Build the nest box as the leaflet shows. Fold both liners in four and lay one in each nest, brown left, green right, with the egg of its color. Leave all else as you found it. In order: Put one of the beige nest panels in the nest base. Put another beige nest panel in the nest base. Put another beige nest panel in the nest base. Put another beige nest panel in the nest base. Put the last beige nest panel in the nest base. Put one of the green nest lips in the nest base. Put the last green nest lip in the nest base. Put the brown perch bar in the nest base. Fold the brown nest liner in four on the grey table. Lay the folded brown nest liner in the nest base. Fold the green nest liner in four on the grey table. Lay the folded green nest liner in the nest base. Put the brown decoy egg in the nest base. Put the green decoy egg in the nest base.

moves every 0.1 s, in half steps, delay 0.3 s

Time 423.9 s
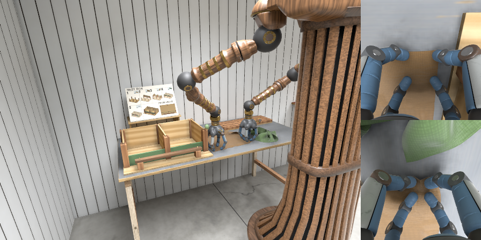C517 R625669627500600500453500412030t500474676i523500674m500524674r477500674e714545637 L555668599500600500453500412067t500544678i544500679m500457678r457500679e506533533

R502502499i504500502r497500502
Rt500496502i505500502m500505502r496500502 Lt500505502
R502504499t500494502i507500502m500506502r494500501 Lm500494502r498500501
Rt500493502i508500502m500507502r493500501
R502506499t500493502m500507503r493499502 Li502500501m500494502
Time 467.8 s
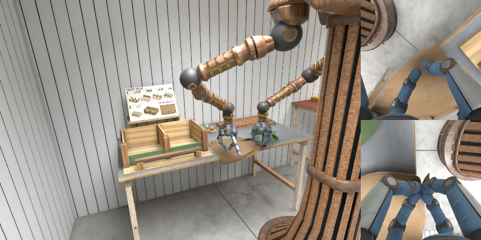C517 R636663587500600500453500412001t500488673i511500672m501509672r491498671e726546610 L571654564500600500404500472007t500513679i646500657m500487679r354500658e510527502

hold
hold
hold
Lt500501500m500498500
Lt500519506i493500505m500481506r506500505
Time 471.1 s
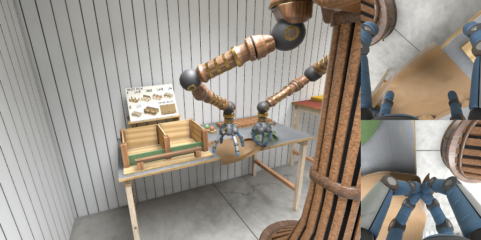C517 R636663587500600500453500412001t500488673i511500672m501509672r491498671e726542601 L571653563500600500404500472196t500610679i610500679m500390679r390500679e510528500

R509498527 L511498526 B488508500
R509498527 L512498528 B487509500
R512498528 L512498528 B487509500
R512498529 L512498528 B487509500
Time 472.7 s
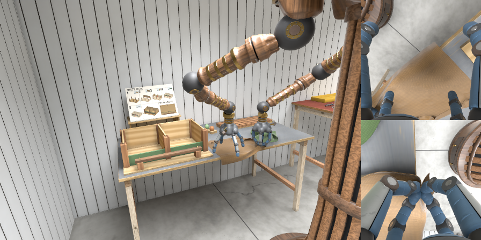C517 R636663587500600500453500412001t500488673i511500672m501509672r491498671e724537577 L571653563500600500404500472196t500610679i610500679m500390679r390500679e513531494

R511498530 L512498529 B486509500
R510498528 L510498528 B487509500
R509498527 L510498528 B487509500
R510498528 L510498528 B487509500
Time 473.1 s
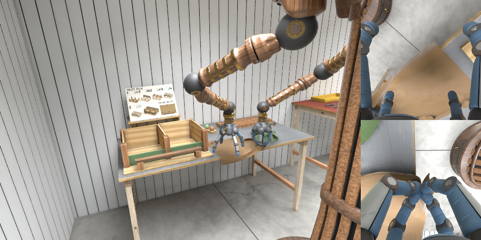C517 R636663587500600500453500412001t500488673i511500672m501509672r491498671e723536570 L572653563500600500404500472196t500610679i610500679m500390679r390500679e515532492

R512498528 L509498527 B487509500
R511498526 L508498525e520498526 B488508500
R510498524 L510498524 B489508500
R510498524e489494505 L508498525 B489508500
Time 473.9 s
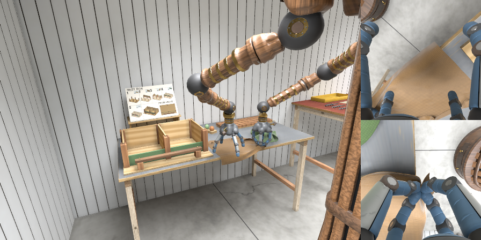C517 R636663587500600500453500412001t500488673i511500672m501509672r491498671e719535558 L571653563500600500404500472196t500610679i610500679m500390679r390500679e518533488

R508498518 L508498518 B491506500
R507498517 L507498517 B492506500
R504498516 L506498515 B493505500
R505498513 L505498513 B494505500
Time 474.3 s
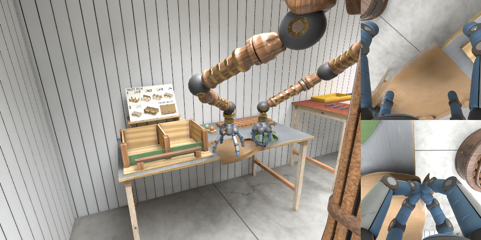C517 R636663587500600500453500412001t500488673i511500672m501509672r491498671e717535552 L572653563500600500404500472196t500610679i610500679m500390679r390500679e520533486

R505500511 L505498511 B494504500
R505498511 L504498509 B494503500
R504496509 L503498507 B495503500
R505498507 L505498507 B496503500
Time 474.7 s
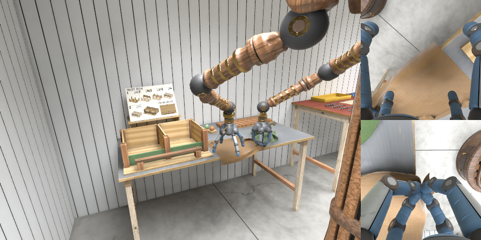C517 R636663587500600500453500412001t500488673i511500672m501509672r491498671e716535550 L571653563500600500404500472196t500610679i610500679m500390679r390500679e522533485

R503498503 L504498505 B497502500
R502498504 L502500504 B497502500
L502498504
L503498501
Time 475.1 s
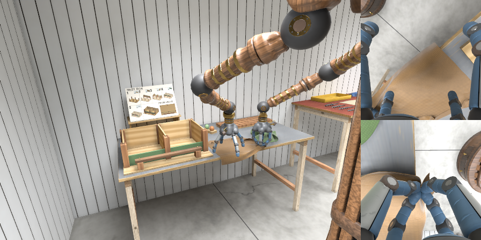C517 R636663587500600500453500412001t500488673i511500672m501509672r491498671e715535547 L571653563500600500404500472196t500610679i610500679m500390679r390500679e522534484

hold
hold
R502498499
hold
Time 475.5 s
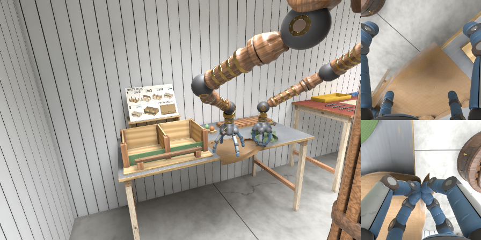C517 R636663587500600500453500412001t500488673i511500672m501509672r491498671e714535546 L571653563500600500404500472196t500610679i610500679m500390679r390500679e523534484

hold
L500498496t500499500i499500500m500501500r501500500
L500500496504498500500t500493500i493500500m500507500r507500500
L501502491510492502500t500488500i488500500m500512500r512500500
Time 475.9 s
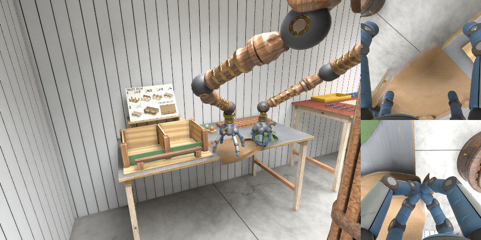C517 R636663587500600500453500412001t500488673i511500672m501509672r491498671e714535546 L572653563500600500404500472196t500610679i610500679m500390679r390500679e523534484

L500504485514488503500t500489500i489500500m500511500r511500500
L500506480520484502500t500492499i489500499m500510499r510500499
L499508477525482502500t500495500i489500500m500510500r510500500
L499508477527480502500t500495500i489500500m500511500r511500500
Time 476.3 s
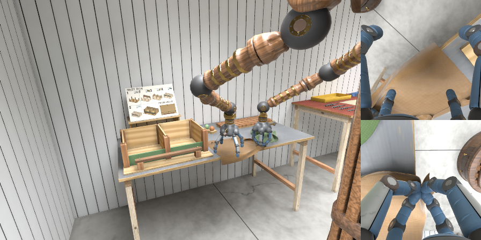C517 R636663587500600500453500412001t500488673i511500672m501509672r491498671e714535546 L572654562499600505405500468180t500600679i600500679m500400679r400500679e521534482

L501508476525480502500t500494500i488500500m500512500r512500500
L501510478525480502500t500493500i488500500m500511500r511500500
L501510478528480504500t500492500i488500500m500511500r511500500e492540451
L502512480529480503500t500492500i488500500m500512500r512500500
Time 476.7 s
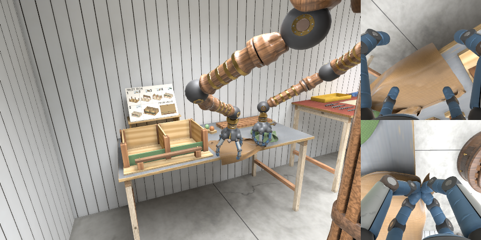C517 R636663587500600500453500412001t500488673i511500672m501509672r491498671e714535546 L571656558495597522411506455159t500592679i586500679m500413679r413500679e515538472

L502514480529482501500t500491500i495500500m500511500r511500500
L501518482528484499500t500491500i495500500m500505500r505500500
L501520482530486498500t500491500i497500500m500503500r503500500
L504520483532488498500t500491500i497500500
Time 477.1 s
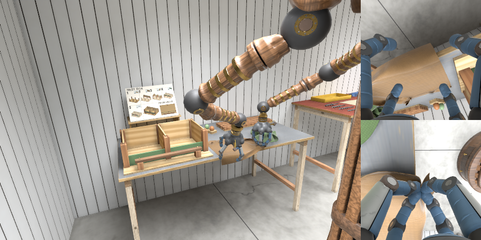C517 R636663587500600500453500412001t500488673i511500672m501509672r491498671e714535546 L571658554489591540418515444135t500581679i572500679m500427679r427500679e513547460

L504522483532488498500t500498500i493500499m500508499r508500499
L502524484532486498500t500488498i477500496m500523496r523500496
L503524486532486499500t500498500i497500500m500503500r503500500
L503522486532486499500i507500501m500492501r492500501
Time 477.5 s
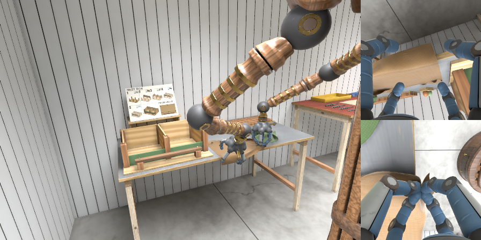C517 R636663587500600500453500412001t500488673i511500672m501509672r491498671e714535546 L571662552486580558425529441119t500570679i568500679m500432679r431500679e515560445

L502524484532486498500
L501524487532488498500
L501524491530490498500
L500524496528492499500e551534476
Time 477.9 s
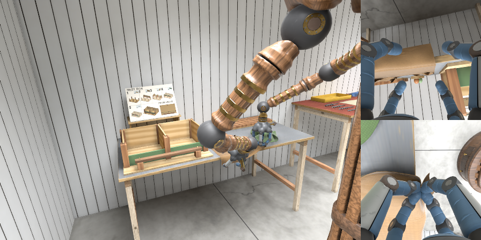C517 R636663587500600500453500412001t500488673i511500672m501509672r491498671e714535546 L571667549480565573432545442111t500567679i564500679m500436679r436500679e524573428

L499526498526494500500
L498526501524496501500
L499524503524496501500
L500520504522496500500
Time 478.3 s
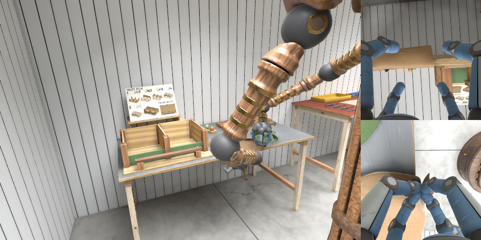C517 R636663587500600500453500412001t500488673i511500672m501509672r491498671e714535546 L571672549476548584437558448116t500568679i567500679m500432679r432500679e535582418

L501516502515498500500
L500510500509500501500
L500502500504500500500
hold
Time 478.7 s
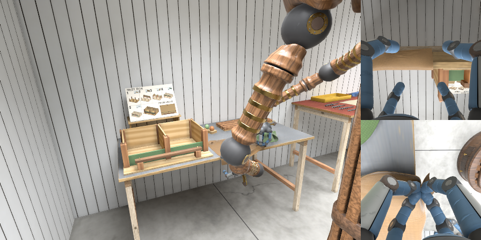C517 R636663587500600500453500412001t500488673i511500672m501509672r491498671e714535546 L571677550473534590438566457116t500568679i567500679m500432679r432500679e544587418

L499498498
hold
hold
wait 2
L499498498
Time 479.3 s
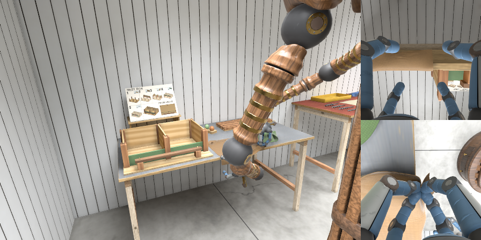C517 R636663587500600500453500412001t500488673i511500672m501509672r491498671e714535546 L571678550473531591438567459116t500568679i567500679m500432679r432500679e546588419

L497498499
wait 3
Lt500504500i505500500m500496500r496500500
L503498501
L503500503
L505500507
L506500508
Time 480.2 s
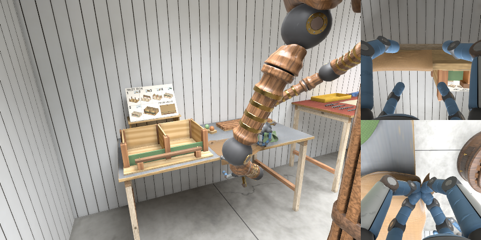C517 R636663587500600500453500412001t500488673i511500672m501509672r491498671e714535546 L570678550473531591438567459118t500569679i568500679m500432679r432500679e546588419

L508500508
L507500506
L507500506
L505502507
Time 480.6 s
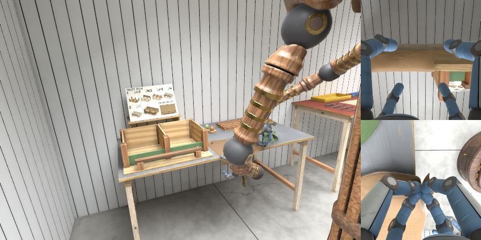C517 R636663587500600500453500412001t500488673i511500672m501509672r491498671e714535546 L571678552473531591438567459123t500571679i572500679m500429679r429500679e547589420

L506502508
L508500508
L508500508
L505500507
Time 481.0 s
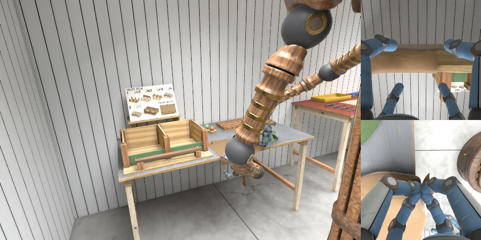C517 R636663587500600500453500412001t500488673i511500672m501509672r491498671e714535546 L573679554473531591438567459123t500571679i572500679m500429679r429500679e549589422

L505500507502500499500
L506500508
L504500509
L504500509
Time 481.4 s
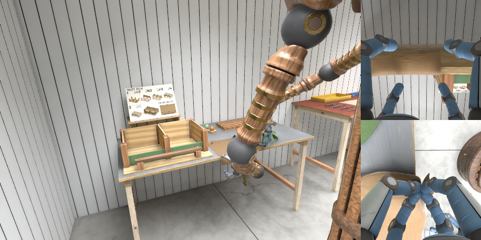C517 R636663587500600500453500412001t500488673i511500672m501509672r491498671e714535546 L574679556473531591438567459123t500571679i572500679m500429679r429500679e552590423

L504498509
L503498507
L499498509
L499498509
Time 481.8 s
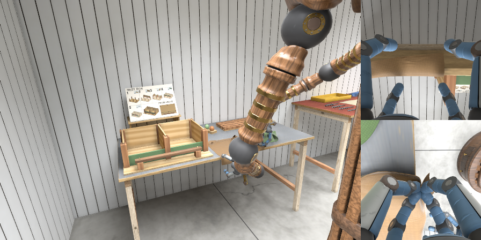C517 R636663587500600500453500412001t500488673i511500672m501509672r491498671e714535546 L575680558473531591439568459123t500571679i572500679m500429679r429500679e554591425

L499498509
L499498509
L499498509e514504507
L497498508
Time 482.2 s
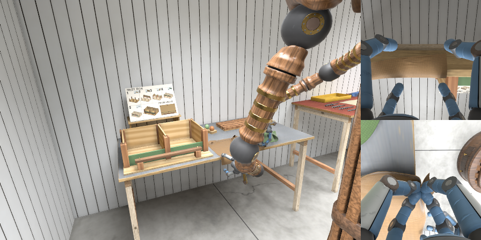C517 R636663587500600500453500412001t500488673i511500672m501509672r491498671e714535546 L575680561473531591439567459123t500571679i572500679m500429679r429500679e555591427

L495498509
L495498509
L497498508
L497498508
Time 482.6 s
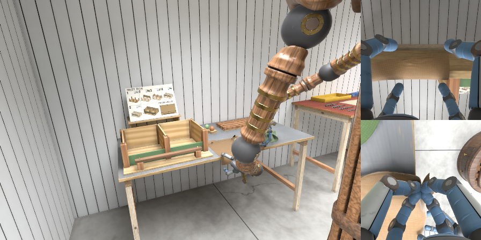C517 R636663587500600500453500412001t500488673i511500672m501509672r491498671e714535546 L575680563473531591439568459123t500571679i572500679m500429679r429500679e557591427

L497498508
L498498510
L498496510
L497498508
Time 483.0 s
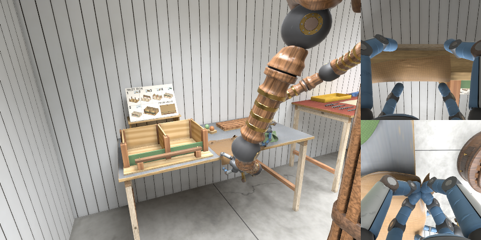C517 R636663587500600500453500412001t500488673i511500672m501509672r491498671e714535546 L574680566473531591439568459123t500571679i572500679m500429679r429500679e557591429

L497498508
L495498509
L497498508
L497496508
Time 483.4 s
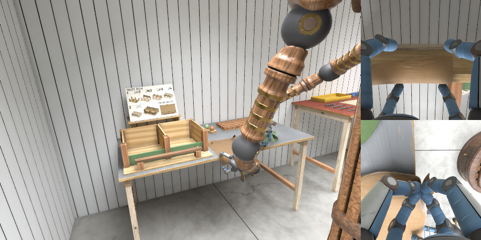C517 R636663587500600500453500412001t500488673i511500672m501509672r491498671e714535546 L573680568473531591439568459123t500571679i572500679m500429679r429500679e558591432

L498496510
L498498510
L497498508
L498498505
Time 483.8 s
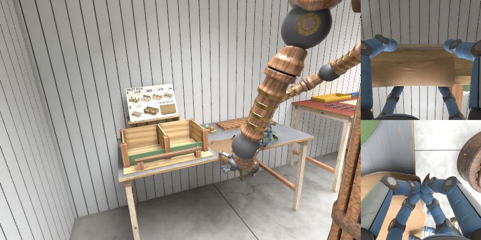C517 R636663587500600500453500412001t500488673i511500672m501509672r491498671e714535546 L572680570473531591439568459123t500571679i572500679m500429679r429500679e559590433

hold
L500498500
hold
hold
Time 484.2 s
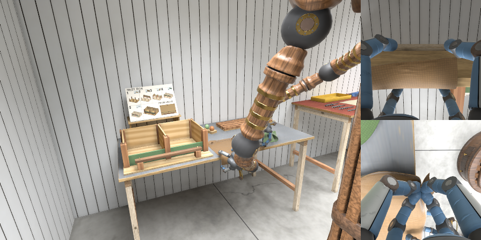C517 R636663587500600500453500412001t500488673i511500672m501509672r491498671e714535546 L572680573473531591439567459123t500571679i572500679m500429679r429500679e559590436

Lt500499500i499500500m500501500r501500500
L498496496t500495500i495500500m500505500r505500500
L498494494
L497494493t500495500i495500500m500505500r505500500
L497494493t500495500i495500500m500505500r505500500
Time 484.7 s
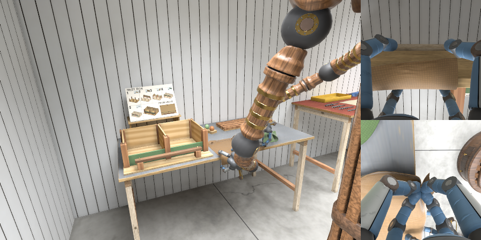C517 R636663587500600500453500412001t500488673i511500672m501509672r491498671e714535546 L572680573473531591439568459123t500571679i571500679m500429679r429500679e559590436

L497494493t500495500i495500500m500505500r505500500
L499494492t500496499i494500499m500506499r506500499
L499492492t500486497i480500496m500520496r520500496
L499492492t500497500i497500500m500503500r503500500
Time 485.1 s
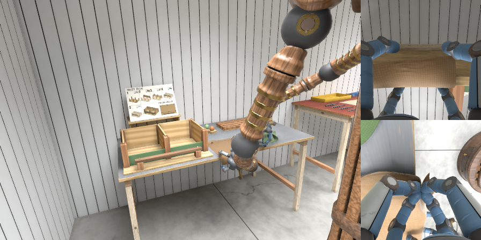C517 R636663587500600500453500412001t500488673i511500672m501509672r491498671e714535546 L571679572473531591439568459111t500565679i566500679m500435679r434500679e558590434

L496494491t500495501i496500501m500503501r503500501
L498494490t500498501i499500502m500501502r501500502
L498494490i497500501
L499494487t500495500i496500500m500504500r504500500
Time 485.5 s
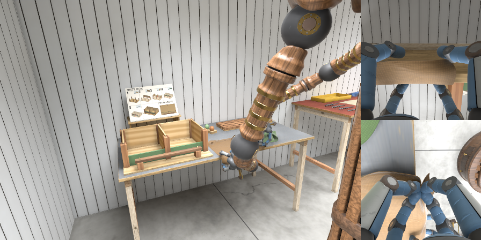C517 R636663587500600500453500412001t500488673i511500672m501509672r491498671e714535546 L571678571473531591439568459087t500554677i552500677m500448677r448500677e557590432

L499494487t500493499i490500498m500509498r509500498
L499494487t500481494i472500490m500527490r527500490
L502494488t500497499i496500499m500504499r504500499
L499496487t500490497i488500496m500513496r514500496
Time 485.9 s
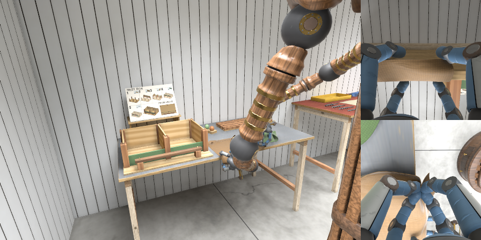C517 R636663587500600500453500412001t500488673i511500672m501509672r491498671e714535546 L571677569473531591439568459084t500552679i552500679m500449679r449500679e556590430

L501498487t500489497i487500496m501516495r517501495
L500496489t500486496i483500494m501519493r520501493
L500498489t500481492i474500488m501529486r529502486
L499500487t500481491i475500487m502530483r530502483
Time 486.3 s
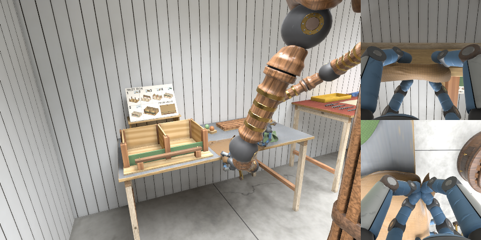C517 R636663587500600500453500412001t500488673i511500672m501509672r491498671e714535546 L571676567473531591438567459059t500541676i537500675m499462675r461499675e554590428

L498498490t500484493i480500490m500521489r522501488
L499496492t500491498m502514494r512499495
L497494493t500491497i486498492m502515492r513499494
L497496493t500490496i484498491m502517491r515500492
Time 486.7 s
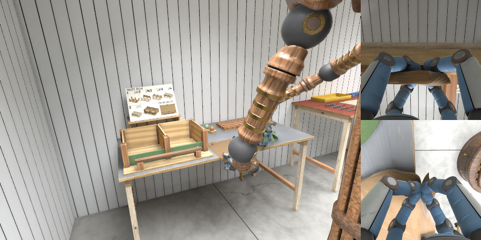C517 R636663587500600500453500412001t500488673i511500672m501509672r491498671e714535546 L570676564473531591439568459010t500517667i512502665m498488665r490501664e553590426

L499496492t500492497i488497494m501514493r511500494
L499496492t500496499i493497498m501509497r506500498
L497496493t500500501i499497501m501503500r501500501
L497496493t500504504i506497505m501497504r494500505
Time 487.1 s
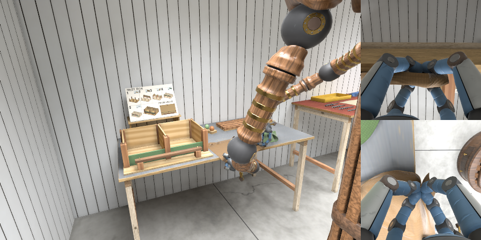C517 R636663587500600500453500412001t500488673i511500672m501509672r491498671e714535546 L570675563473531591439568459007t500515669i510503667m499488668r491500667e552590425

L499496492t500508505i512497507m501490506r487500508
L499496492t500507505i512498507m500490506
L499496492i507499504m500493504
L499498492
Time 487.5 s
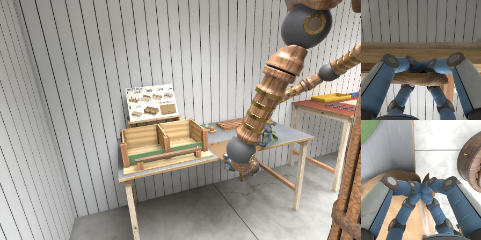C517 R636663587500600500453500412001t500488673i510500672m501509672r491498671e714535546 L569675562473531591439568459011t500517673i512502671m500486672r489500670e551590424

L499498492
L499496492r499500501
Li501500501m500499501
L500496496t500501500i502500501r499500501
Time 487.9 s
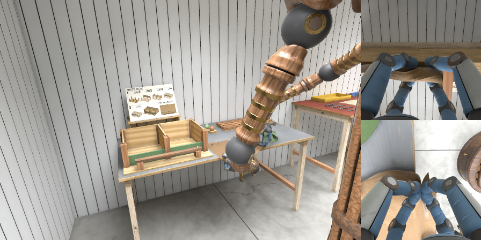C517 R636663587500600500453500412001t500488673i511500672m501509672r491498671e714535546 L569675560473531591439568459027t500524678i523500677m500477677r478500676e550589422

Lm500499501r499500501
L499498498
Lm500499500
hold
